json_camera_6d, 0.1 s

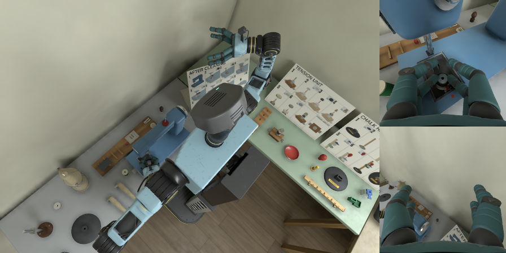R 88 -315 878, -98 -4 20, 10 -95 30, 112, tips 19 -66 131, 19 66 131, -19 66 131, -19 -66 131. L -225 184 1224, -30 -51 80, 95 -23 21, 16, tips 19 16 131, 19 -16 131, -19 -16 131, -19 16 131. Base. Camera 1290, 12 -38 -92
{"right": {"position": [0.088, -0.315, 0.878], "rotation": [-0.177, -0.317, -0.932, 0.105, -0.947, 0.302], "gripper": 0.112, "thumb": [0.019, -0.066, 0.131], "index": [0.019, 0.066, 0.131], "middle": [-0.019, 0.066, 0.131], "ring": [-0.019, -0.066, 0.131]}, "left": {"position": [-0.225, 0.184, 1.224], "rotation": [-0.073, -0.827, -0.557, 0.950, -0.227, 0.213], "gripper": 0.016, "thumb": [0.019, 0.016, 0.131], "index": [0.019, -0.016, 0.131], "middle": [-0.019, -0.016, 0.131], "ring": [-0.019, 0.016, 0.131]}, "base": [0.000, 0.000, 0.000]}

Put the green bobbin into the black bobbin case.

{"right": {"position": [0.088, -0.315, 0.878], "rotation": [-0.177, -0.316, -0.932, 0.105, -0.948, 0.302], "gripper": 0.112, "thumb": [0.019, -0.066, 0.131], "index": [0.019, 0.066, 0.131], "middle": [-0.019, 0.066, 0.131], "ring": [-0.019, -0.066, 0.131]}, "left": {"position": [-0.225, 0.183, 1.224], "rotation": [-0.073, -0.827, -0.557, 0.950, -0.227, 0.213], "gripper": 0.025, "thumb": [0.019, 0.021, 0.131], "index": [0.019, -0.021, 0.131], "middle": [-0.019, -0.015, 0.128], "ring": [-0.019, 0.016, 0.129]}, "base": [0.000, 0.000, 0.000]}
